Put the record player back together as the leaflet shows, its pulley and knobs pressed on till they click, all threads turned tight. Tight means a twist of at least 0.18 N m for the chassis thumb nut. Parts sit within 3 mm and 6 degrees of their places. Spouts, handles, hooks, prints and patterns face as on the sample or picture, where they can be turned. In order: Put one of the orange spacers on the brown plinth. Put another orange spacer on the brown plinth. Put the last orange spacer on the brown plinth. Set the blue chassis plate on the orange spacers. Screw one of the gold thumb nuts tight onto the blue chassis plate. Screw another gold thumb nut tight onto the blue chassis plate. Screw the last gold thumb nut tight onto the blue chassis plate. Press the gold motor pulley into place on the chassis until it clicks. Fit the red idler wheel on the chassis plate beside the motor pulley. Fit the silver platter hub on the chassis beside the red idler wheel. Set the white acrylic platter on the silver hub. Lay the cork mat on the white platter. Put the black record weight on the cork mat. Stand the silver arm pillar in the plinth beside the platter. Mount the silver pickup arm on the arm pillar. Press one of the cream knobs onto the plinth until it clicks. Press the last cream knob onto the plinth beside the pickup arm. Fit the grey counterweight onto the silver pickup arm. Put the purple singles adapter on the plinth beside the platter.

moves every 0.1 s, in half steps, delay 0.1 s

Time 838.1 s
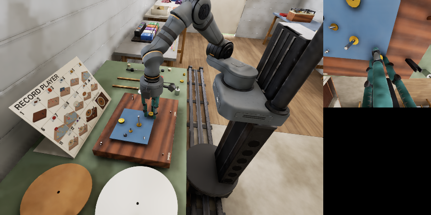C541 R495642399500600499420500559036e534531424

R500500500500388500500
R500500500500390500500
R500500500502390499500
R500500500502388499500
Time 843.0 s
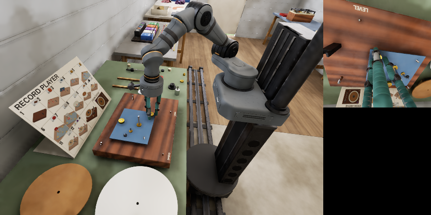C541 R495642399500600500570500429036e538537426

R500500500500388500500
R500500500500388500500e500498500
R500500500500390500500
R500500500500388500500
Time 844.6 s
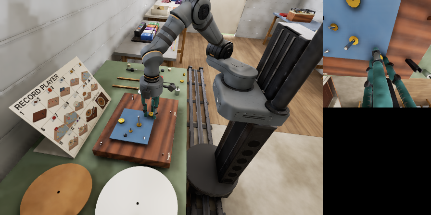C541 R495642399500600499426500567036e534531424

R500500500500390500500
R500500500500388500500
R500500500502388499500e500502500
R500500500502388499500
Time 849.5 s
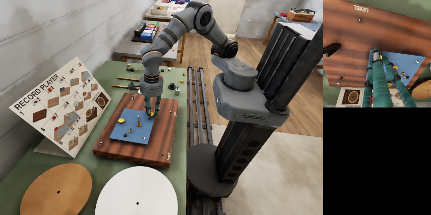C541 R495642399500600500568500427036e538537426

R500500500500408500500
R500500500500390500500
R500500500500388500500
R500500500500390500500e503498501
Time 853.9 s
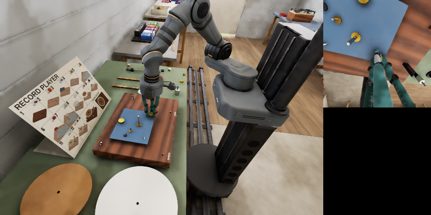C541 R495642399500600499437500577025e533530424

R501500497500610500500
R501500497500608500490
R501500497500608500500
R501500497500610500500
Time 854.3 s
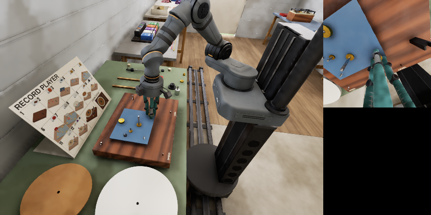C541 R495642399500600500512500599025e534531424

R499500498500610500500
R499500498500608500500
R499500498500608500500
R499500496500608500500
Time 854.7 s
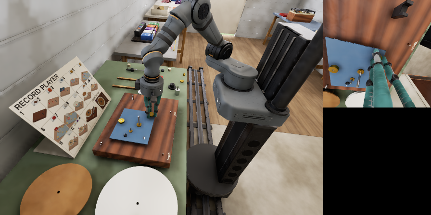C541 R495642399500600500580500559025e534531424

R499500496500608500500
R499500496500610500500e525536510
R499500496500602500500
R499500496499568503500
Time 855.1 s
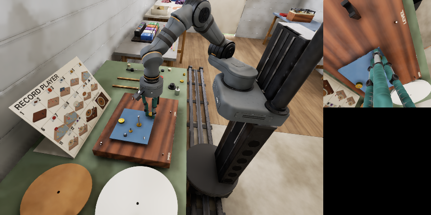C541 R496642399500600500599500488025e537536425

R497500497498530501500
hold
hold
R497498499498502501513
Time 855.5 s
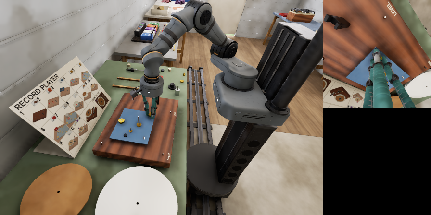C541 R496642399500600500597500476025e537536426

hold
hold
hold
hold
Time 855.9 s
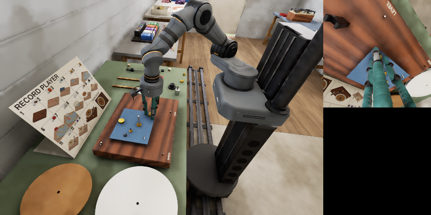C541 R495642399500600499597500475038e537536426

hold
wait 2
R500480500
R503456503500496500500
R511436524500476500500
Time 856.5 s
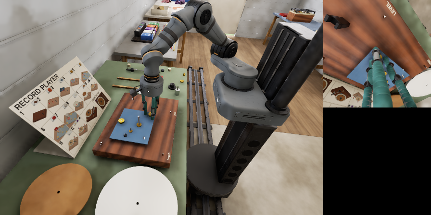C541 R495639399500600499597500475038e539533427

R522430547502456499506
R535448572502448499500
R543474588500446500500
R547492598499444498500
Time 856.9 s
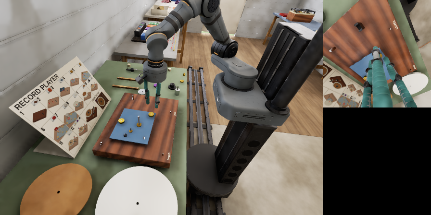C541 R501627411499600500600501507044e549523437

R547498598501444497500
R547500598501446497500
R549500597502446499500
R549506597502444499500
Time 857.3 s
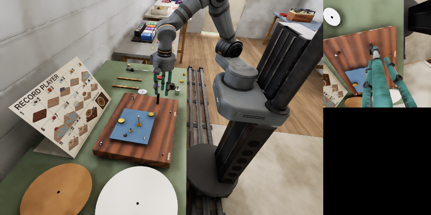C541 R511626432499600499589501546044e559518448

R546512596501444497500
R544520595501446497500e534498541
R544526595500446500500
R547528593500444500500
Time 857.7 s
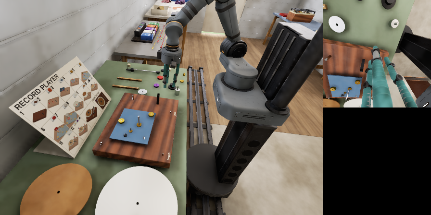C541 R521630453500600499563501578044e566517458

R545528594502444499500
R543528593502446499500
R545526594502446499500
R545526594500444500500
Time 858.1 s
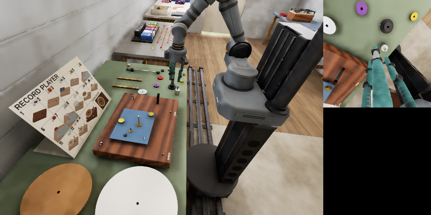C541 R531636473500600499527501596044e570518467

R545528594500444500500
R543534593502444499500
R541540589502444499500e496522559
R541542589502446499500e497520561
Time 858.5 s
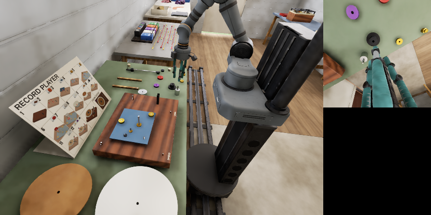C541 R540643493500600499486501599044e571522480

R540542585503448501500e498526563
R531534567503456501500e501522549
R521522546502470499500
R508510523502484499500
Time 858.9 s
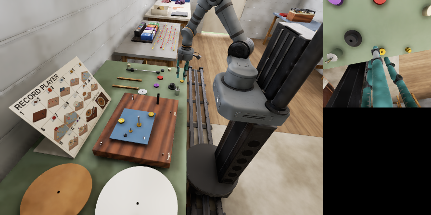C541 R548651510500600499454501589044e572527491

R501502508
hold
hold
R500510500
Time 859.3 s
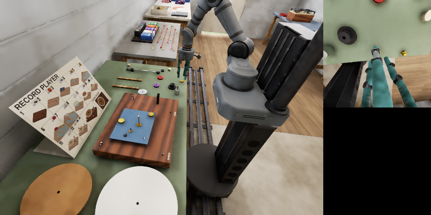C541 R549651512500600499450501586044e572527492

R500520500
R501532502
R500536500
R500530500
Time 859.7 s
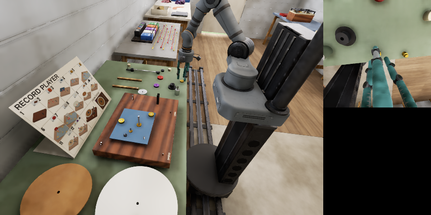C541 R549657512500600499450501586044e569531494

R500518500500500500460
R500508500500500500460
R500502500500500500460
R500500500500500500460
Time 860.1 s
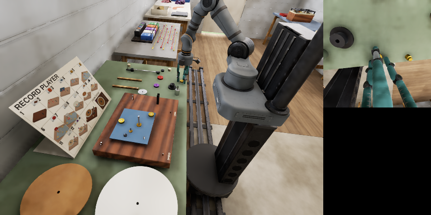C541 R549660512500600499450501587036e568533495

hold
hold
hold
hold
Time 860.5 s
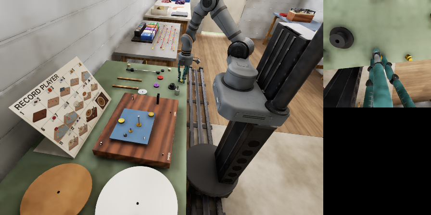C541 R549660512500600499450501587026e568533495

R499478498500494500500
R497456491500486500500
R486442462500474500500
R475438432500462500500
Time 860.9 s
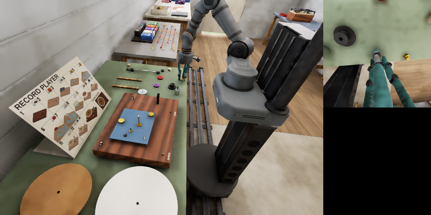C541 R549655511500600499446501584025e570529493

R466444413500454500500
R464454402499452498500
R463462399499452498500
R461466399497454499500
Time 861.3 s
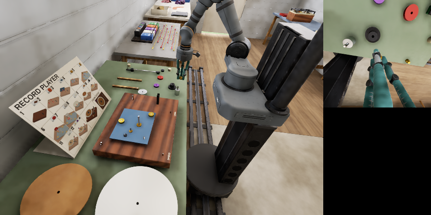C541 R541642491500600501420500559025e569518475

R460474397498454501500
R461484395498454501500
R461488393497454499500e479498448
R458488392497454499500
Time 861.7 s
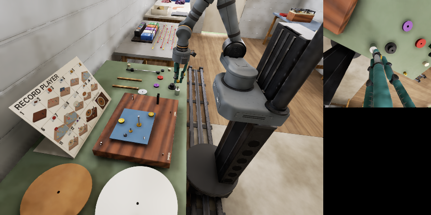C541 R533637469500600501404500528025e566515462

R458488392498454501500
R456490393498452501500
R456490393497452499500
R459488394497454499500
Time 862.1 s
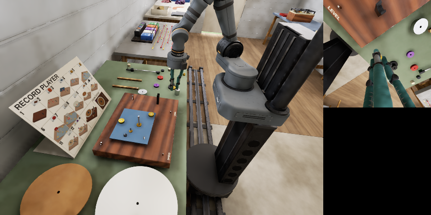C541 R524635445500600501400500493025e559515451

R461490393498454501500
R461492393498454501500
R459496394498454501500
R456500393498454501500
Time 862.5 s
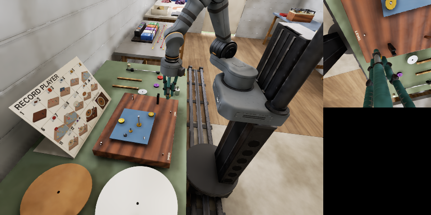C541 R515633422500600500408501460025e550517438

R459502394498454501500
R459502394498454501500e461524440
R459502396498454501500e462528437
R459502394499454503500
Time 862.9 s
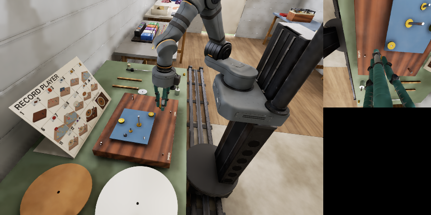C541 R506633399501600500428501431025e541522424

R458502392499454503500
R458502392498454501500
R459502394498454501500
R460502397499454503500
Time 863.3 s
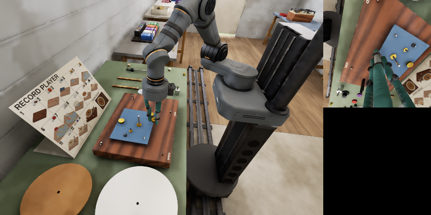C541 R497633376501600500456501410025e531528408

R468502420499464503500
R480500446499476503500
R490500472498488501500
R495500491498496501500
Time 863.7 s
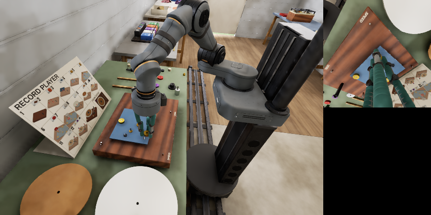C541 R492634360500600500478500402025e527532398

hold
hold
hold
R496504506
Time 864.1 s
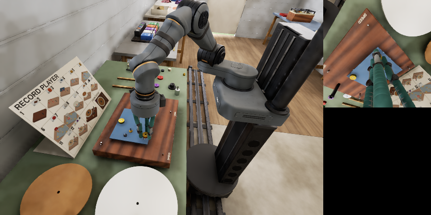C541 R491634360500600500479500402025e527532398

R492508514
R491512516
R493512511
R498512505
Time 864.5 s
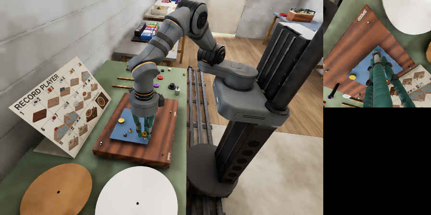C541 R490636362500600500479500402025e526533399

R500512500
R500514500
R500514500
R500514500
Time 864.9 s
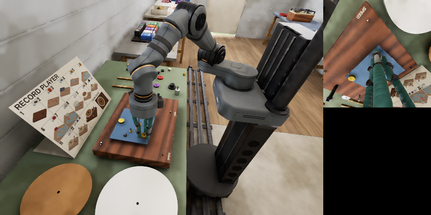C541 R489639363500600500479500402025e525534399

R502516499
hold
hold
R502504499500544500500
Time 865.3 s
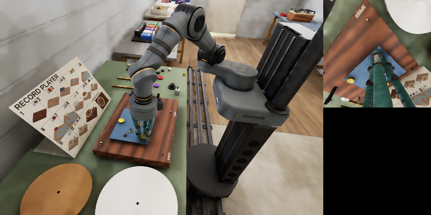C541 R489641363500600500479500402025e525535398

R502504499500588500500e504508505
R502504499500606500500
R504504499500606500500
R504504499500606500500
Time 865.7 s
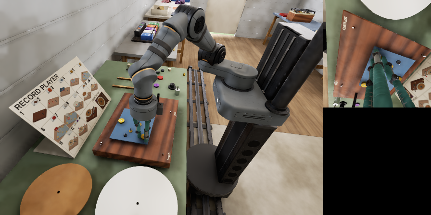C541 R489641363500600500427500432025e525536399

R504504499500606500500
R504504499500608500500
R504504499500608500500
R504504499500608500500e503510503
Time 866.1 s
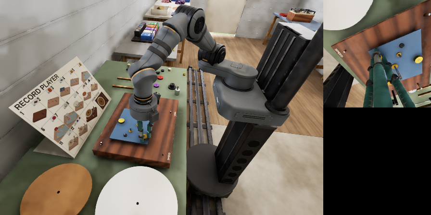C541 R489641363500600500400500504025e525537399

R504504499500608500500
R504504499500608500500
R504504499500606500500
R503504497500606500500
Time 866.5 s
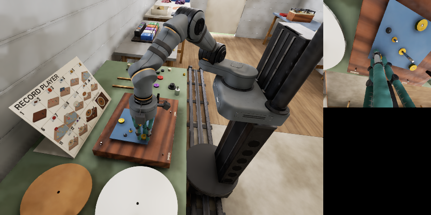C541 R489641363500600500432500574025e525538400

R503504497500608500500
R503504497500608500500
R503504497500608500500
R503504497500606500500e503514503
